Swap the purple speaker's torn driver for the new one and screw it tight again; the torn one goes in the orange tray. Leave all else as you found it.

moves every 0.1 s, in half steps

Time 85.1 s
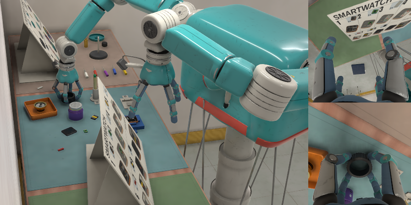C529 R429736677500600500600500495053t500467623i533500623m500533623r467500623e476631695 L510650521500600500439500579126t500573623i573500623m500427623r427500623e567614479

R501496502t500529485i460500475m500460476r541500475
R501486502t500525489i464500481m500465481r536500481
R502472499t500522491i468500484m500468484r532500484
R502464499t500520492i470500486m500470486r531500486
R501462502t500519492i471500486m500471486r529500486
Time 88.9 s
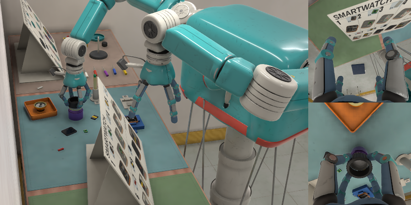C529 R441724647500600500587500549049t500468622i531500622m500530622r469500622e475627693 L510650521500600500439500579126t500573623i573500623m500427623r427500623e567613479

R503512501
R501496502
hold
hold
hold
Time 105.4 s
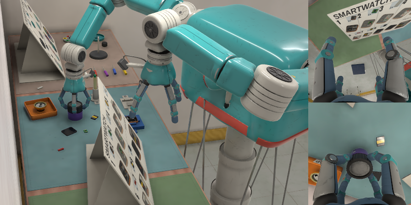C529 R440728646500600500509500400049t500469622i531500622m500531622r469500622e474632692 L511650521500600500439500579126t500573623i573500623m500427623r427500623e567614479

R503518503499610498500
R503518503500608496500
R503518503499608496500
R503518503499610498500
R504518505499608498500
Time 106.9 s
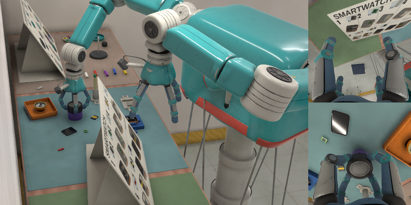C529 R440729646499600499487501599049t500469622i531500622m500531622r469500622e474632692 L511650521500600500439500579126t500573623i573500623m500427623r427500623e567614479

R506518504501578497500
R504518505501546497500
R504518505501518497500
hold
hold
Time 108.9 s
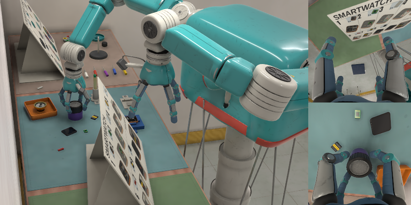C529 R440728646500600500403500524064t500462623i539500623m500539623r461500623e474631692 L510650521500600499439500579126t500573623i573500623m500427623r427500623e567613479

R503498501498396501500
R503498501500394500500
R500496500501394502500
R500498500501394502500
R501498502500394500500
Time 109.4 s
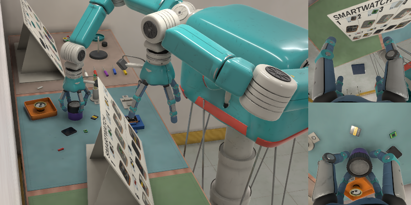C529 R440728646500600500427500432064t500461623i539500623m500539623r461500623e474631693 L510650521500600500439500579126t500573623i573500623m500427623r427500623e567613479

R503498501500394500500e499494498
R503498501500394500500
R500496500500394500500
R500498500498394501500
R500498500498394501500
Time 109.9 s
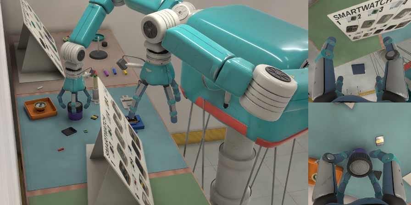C529 R440728646501600499516499401064t500461623i539500623m500539623r461500623e474631693 L510650521500600500439500579126t500573623i573500623m500427623r427500623e567614479

R501498502501394502500
R503498501501394502500
R502498499500396500500
R500496500500396500500
R501496502498394501500e499494498
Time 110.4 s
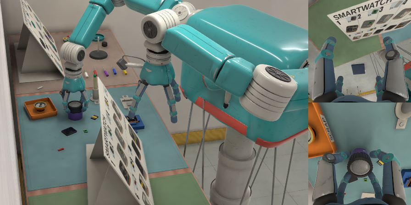C529 R440728646501600500592500460064t500461623i539500623m500539623r461500623e474632693 L510650521500600499439500579126t500573623i573500623m500427623r427500623e567614479

R501498502498394501500
R502498499501394502500
R502498499501394502500
R501496502500398500500
R501498502500408500500
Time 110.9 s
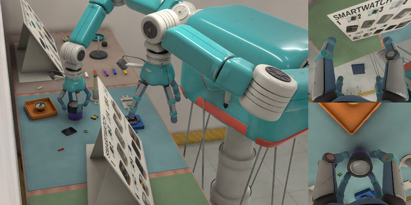C529 R440728646500600500585500553064t500461623i539500623m500539623r461500623e474631692 L510650521500600499439500579126t500573623i573500623m500427623r427500623e567613479

R501498502498424501500
R503498501498456501500
R501496502500484500500
hold
hold
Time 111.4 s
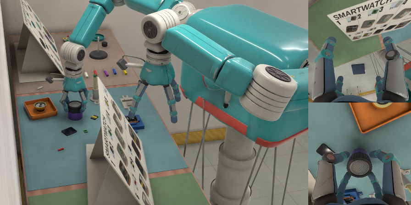C529 R440728646501600500567500574064t500461623i539500623m500539623r461500623e474631693 L510650521500600500439500579126t500573623i573500623m500427623r427500623e567613479

R502500499t500504500i496500500m500496500r504500500
Rt500505500i495500500m500495500r505500500
Rt500505500i495500500m500495500
R501498502t500505500i495500500m500495500r505500500
Rt500504500i495500500m500495500r505500500
Rt500506498i491500497m500491497r508500498
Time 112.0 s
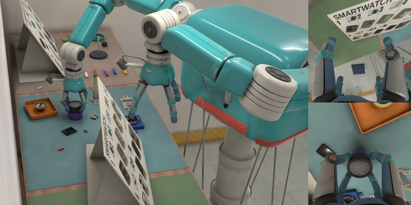C529 R440728646501600500567500574054t500467623i534500623m500534623r466500623e474631693 L510650521500600500439500579126t500573623i573500623m500427623r427500623e567613479

R503506501t500517493i476500490m500475490r523500491
R503512501t500526488i464500481m500464481r535500482
R503516501500504500500t500523490i468500485m500468485r531500485
R505518502500512500500t500521491i470500486r530500487
R505518502499536498500m500469486
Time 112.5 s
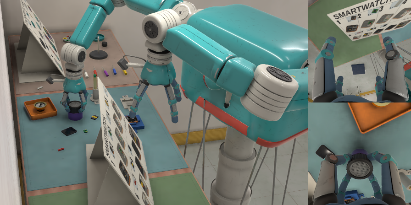C529 R440729646499600500570501571049t500469622i531500622m500532622r469500622e474632692 L511650521500600500439500579126t500573623i573500623m500427623r427500623e567613479

R503518503501564497500
R503518503501588497500e492508490
R503518503501600497500t500522491i469500485m500468485r531500486
R503518503499608498500
R505518502499608498500
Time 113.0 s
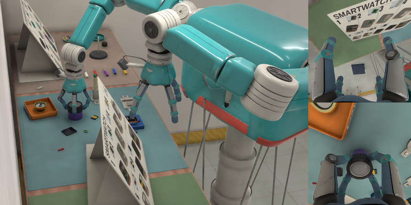C529 R440729646499600500600501500049t500469622i531500622m500532622r469500622e474632692 L511650521500600500439500579126t500573623i573500623m500427623r427500623e567613479

R505518502501608497500
R505518502500608496500
R505518502500610496500
R503518503501610497500
R503518503501608497500e496508495
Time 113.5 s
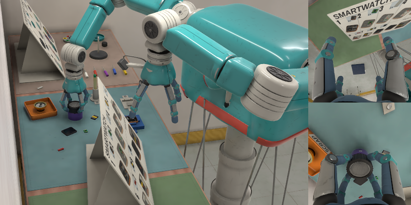C529 R440729646500600500562500422049t500469622i531500622m500531622r469500622e474632692 L511650521500600500439500579126t500573623i573500623m500427623r427500623e567613479

R503518503499608498500e495504493
R503518503499608498500
R503516503499608496500
R503518503499608496500
R503518503501610497500
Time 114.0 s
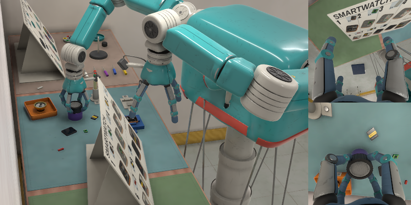C529 R440729646499600499459499409049t500469622i531500622m500531622r469500621e474632692 L510650521500600500439500579126t500573623i573500623m500427623r427500623e567614479

R503518503501610497500
R503518503499608498500
R503518503499610498500
R503518503499608498500
R503518503499608498500e496506495
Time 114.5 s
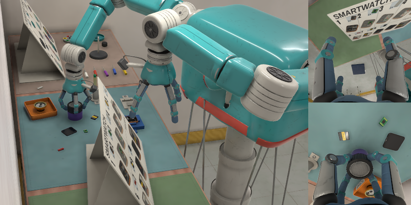C529 R440729646499600500403499477049t500469622i531500622m500531622r469500621e474633693 L511650521500600500439500579126t500573623i573500623m500427623r427500623e567614479

R503518503499608498500e496502495
R503518503499608498500
R504518505499610498500
R504518505499610498500
R504518505501608497500
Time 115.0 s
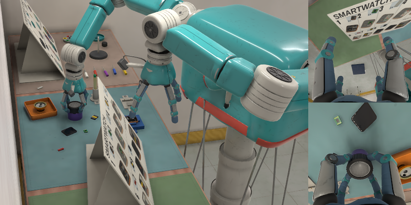C529 R440729646499600500428500569049t500469622i531500622m500531622r469500621e474632692 L510650521500600500439500579126t500573623i573500623m500427623r427500623e567614479

R504518505501608497500
R504518505499606498500
R504518505499596498500
R504518505501578497500
R504518505501546497500
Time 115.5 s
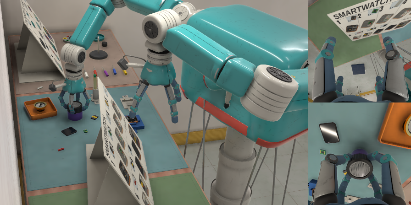C529 R440729646500600500518500598049t500469622i531500622m500531622r469500621e474633693 L510650521500600500439500579126t500573623i573500623m500427623r427500623e567614479

hold
R504518505500504500500
hold
hold
R503508503501500497500t500517493i475500490m500475490r524500490
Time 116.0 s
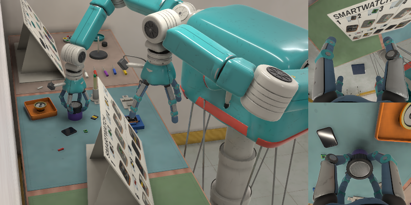C529 R440729646499600499525501597049t500469622i531500622m500531622r469500621e474633693 L511650521500600500439500579126t500573623i573500623m500427623r427500623e567614479

R501498504t500506498i491500498m500491498r509500498
R501496502t500499500i501500500m500501500r499500500
R501496502t500498500i502500500m500502500r498500500
R502494499500490500500t500497500i503500500m500503500r497500500
R502494499500478500500t500497500i503500500m500503500r497500500
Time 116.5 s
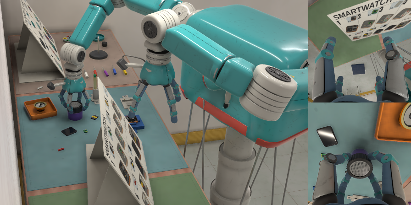C529 R440728646501600500523500597055t500466622i534500622m500534622r466500622e474633693 L510650521500600500439500579126t500573623i573500623m500427623r427500623e567614479

R500494500500456500500t500497500
R501496502501434502500i502500500m500502500r498500500e499490498
R501498502499412503500t500498501i502500501m500502501r498500501
R502496499498398501500t500498501i503500501m500502501r498500501
R503498501500392500500t500498501r498500501
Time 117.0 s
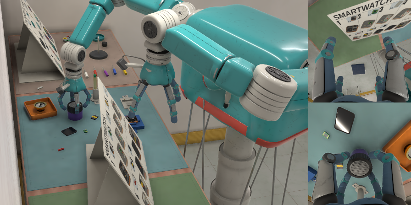C529 R440728646500600500457500590062t500463623i537500623m500538623r463500623e474631693 L510650521500600499439500579126t500573623i573500623m500427623r427500623e567614479

R501498502500392500500m500501500
R500498500500390500500t500499500m500501500r499500500
R502498499500392500500
R503498501501392502500
R501498502498392501500
